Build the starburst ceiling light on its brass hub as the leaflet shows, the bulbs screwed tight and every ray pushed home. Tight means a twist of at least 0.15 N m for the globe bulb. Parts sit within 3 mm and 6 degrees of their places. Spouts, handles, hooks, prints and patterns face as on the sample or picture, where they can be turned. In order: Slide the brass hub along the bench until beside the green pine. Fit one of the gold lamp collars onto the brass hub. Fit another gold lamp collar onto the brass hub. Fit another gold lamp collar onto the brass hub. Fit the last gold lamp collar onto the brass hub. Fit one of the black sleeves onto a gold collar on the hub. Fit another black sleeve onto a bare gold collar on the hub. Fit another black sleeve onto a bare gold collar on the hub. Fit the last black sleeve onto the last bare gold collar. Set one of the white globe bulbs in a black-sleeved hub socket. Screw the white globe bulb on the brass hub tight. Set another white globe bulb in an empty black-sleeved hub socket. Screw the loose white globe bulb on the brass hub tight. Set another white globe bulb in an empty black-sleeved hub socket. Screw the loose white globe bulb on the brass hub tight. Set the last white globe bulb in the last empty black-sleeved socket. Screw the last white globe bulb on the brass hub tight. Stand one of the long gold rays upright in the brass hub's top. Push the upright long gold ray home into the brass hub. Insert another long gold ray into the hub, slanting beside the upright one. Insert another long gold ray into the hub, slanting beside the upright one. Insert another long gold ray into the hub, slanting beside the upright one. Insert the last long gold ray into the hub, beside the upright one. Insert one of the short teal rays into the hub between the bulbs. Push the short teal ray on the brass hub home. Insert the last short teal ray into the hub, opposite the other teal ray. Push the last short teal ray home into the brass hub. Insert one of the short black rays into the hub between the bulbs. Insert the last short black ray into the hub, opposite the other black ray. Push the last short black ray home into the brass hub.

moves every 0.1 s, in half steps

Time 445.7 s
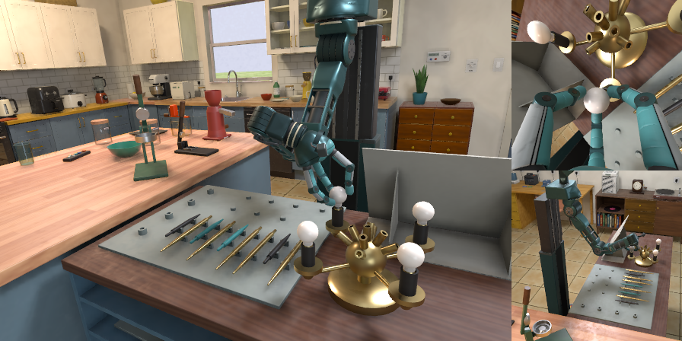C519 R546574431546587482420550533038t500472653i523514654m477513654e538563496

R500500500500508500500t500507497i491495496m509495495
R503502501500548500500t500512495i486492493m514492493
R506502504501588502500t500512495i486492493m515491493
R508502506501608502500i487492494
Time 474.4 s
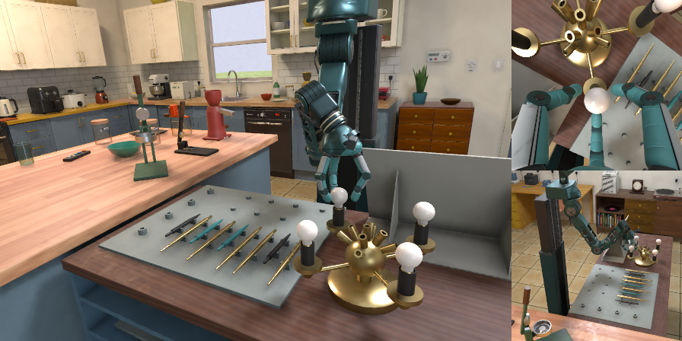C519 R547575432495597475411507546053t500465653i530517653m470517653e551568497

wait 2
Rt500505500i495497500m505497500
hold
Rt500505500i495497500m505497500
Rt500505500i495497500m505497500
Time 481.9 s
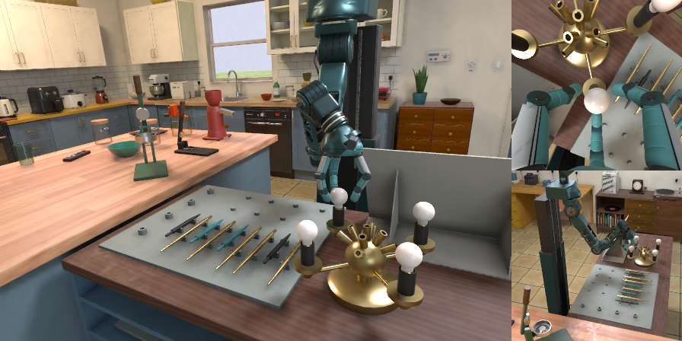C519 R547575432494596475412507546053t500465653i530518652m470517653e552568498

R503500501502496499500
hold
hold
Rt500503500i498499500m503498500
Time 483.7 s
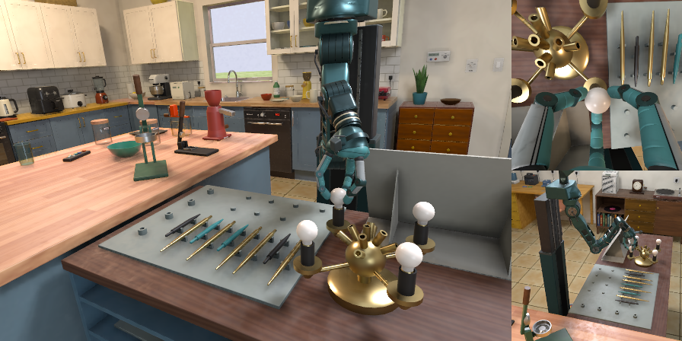C519 R548575432480597486463506593036t500475652i524514652m478513653e560570499

R503500497499604503500
R501498497499566503500
R502498499
R503498501500504500500
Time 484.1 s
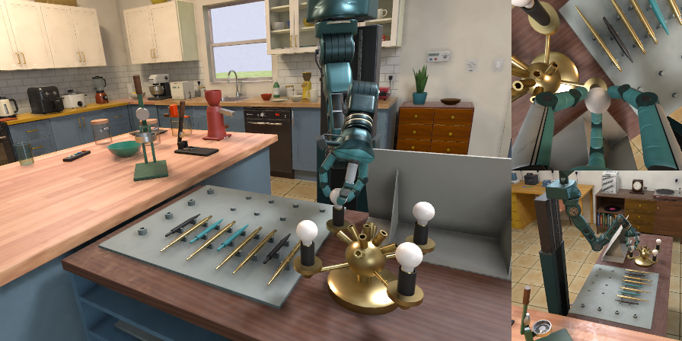C519 R547575431475597496511507599036t500475652i524514652m478513653e566569496

hold
Rt500508497i490494496m511494495
Rt500503499i496498499m504498499
Rt500499500i501500500m499500500
Rt500499500m499501500
Rt500498500i501501500m498501500
Rt500498500i502501500m498501500
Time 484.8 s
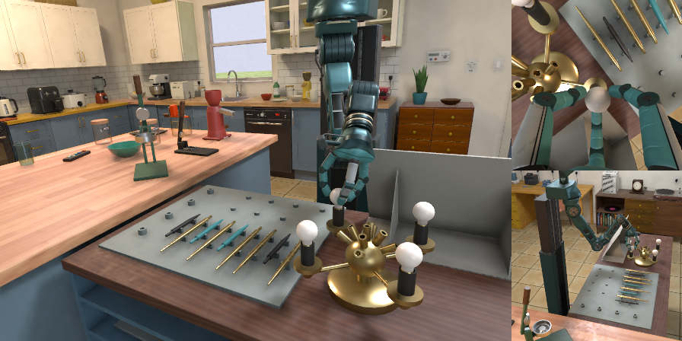C519 R548575431475597496511507599040t500473653i526515653m476514653e566569496

R500500500500492500500t500494500i505503500m495503500
R499500503500456500500t500494500i505503500m494503500
R496502506500416500500t500495500i503502500
R494500506500394500500i500500499
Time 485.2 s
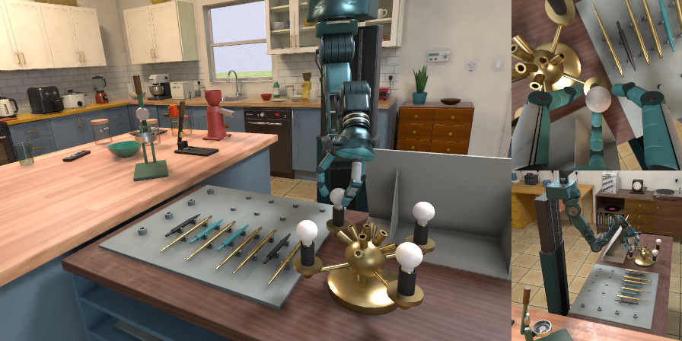C519 R548575432477597489480506598052t500466653i531518653m471517653e563570499

R495500504499390498500i499500500
R496500501499390498500
R496500499499398498500
R497500499499434498500
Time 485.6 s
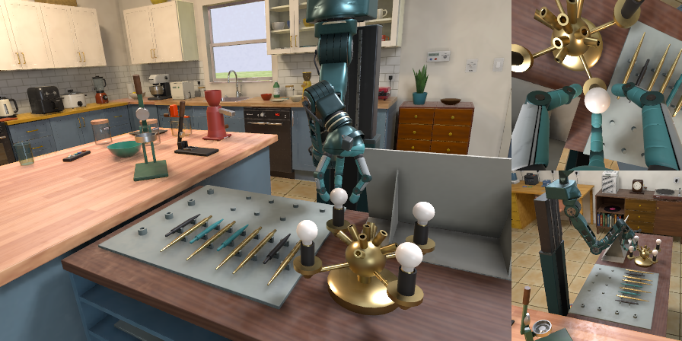C519 R547575432491597475417507556053t500465653i530517653m470517653e553569498

hold
R501500502502496499500
hold
hold
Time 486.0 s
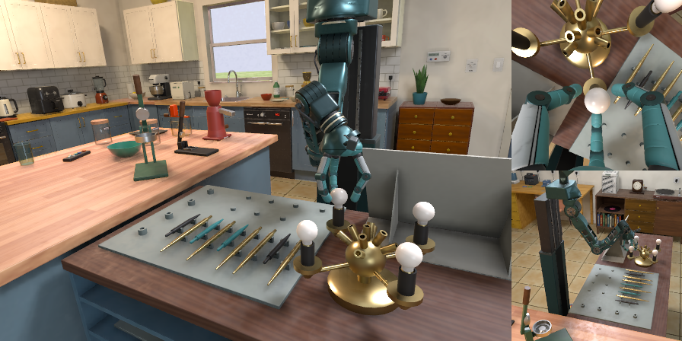C519 R547575432494597475411507546053t500465653i530517653m470517653e552568497

Rt500503500i497498500m504498500
Rt500506500i495497500m505497500
Ri495497500m505497500
Rt500506500i495497500m506497500
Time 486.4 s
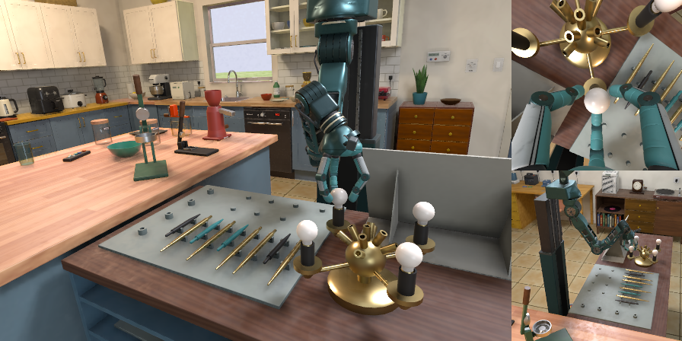C519 R547575432495597475411507546043t500470653i526515653m474515653e552568497

Rt500506500i495497500m505497500
Rt500506500i495497500m506497500
Rt500502499i496498498m504497498
Rt500506497i491495496m510494495
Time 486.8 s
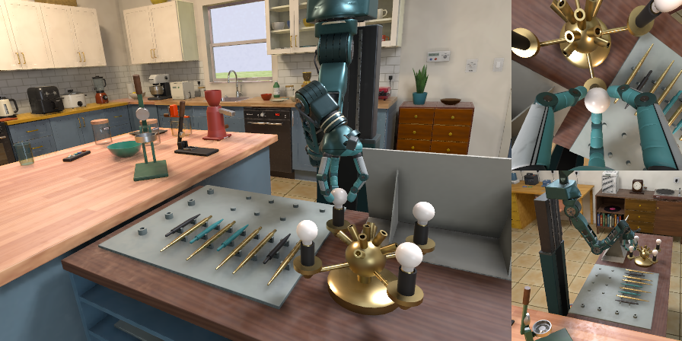C519 R547575432494597475412507546038t500474653i524514653m477513653e552568497

Rt500510495i486492493m515492493
R502500499500508500500t500512495i485491493m516491493
R502500499500546500500
R504500499500584500500
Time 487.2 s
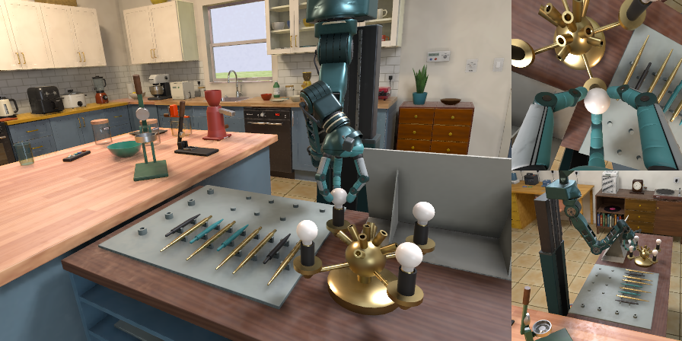C519 R547576432491597476418507557036t500475652i523513652m477513653e553569498

R504500499500604500500
R504500499500610500500
R503500497499612503500
R503498497499604503500
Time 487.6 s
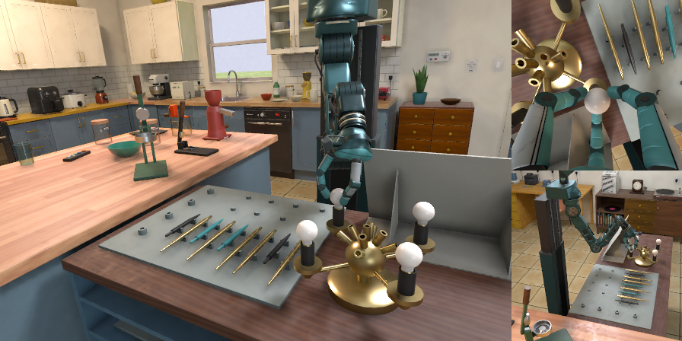C519 R547576432476597492492507599036t500475652i523513652m478513653e562570499

R502498499498566501500
hold
R503498501500504500500
hold
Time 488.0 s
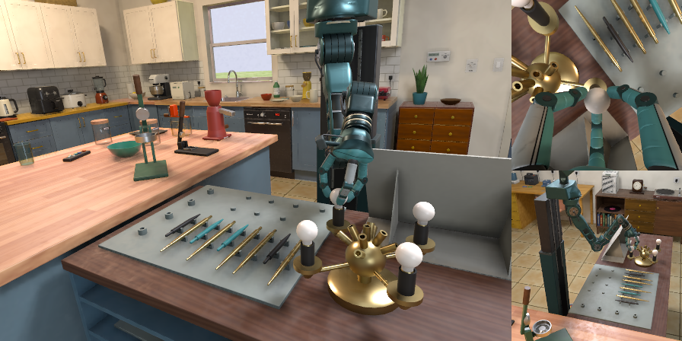C519 R547576432475597496511507599036t500474652i523513652m478513653e566569497

hold
Rt500508497i489494496m511494495
Rt500503499i496498499m504498499
R501498502t500499500i501500500m499500500
Rt500499500m499501500
Rt500499500i501501500m499501500
R500500500500494500500t500498500i502501500m498501500
R501500502497464499500t500495500i505503500m495503500
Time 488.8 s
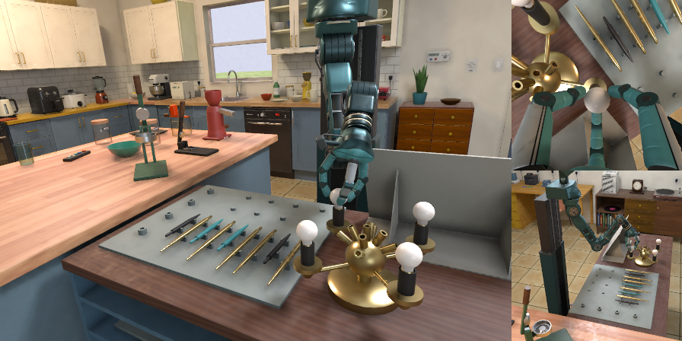C519 R547575432475597496511507599040t500472653i525515653m476514653e565569497

R499500503494430496500t500493499i505503499m494503499
R497500505494412494500t500495500
R495500504494410494500
R494500502495410491500
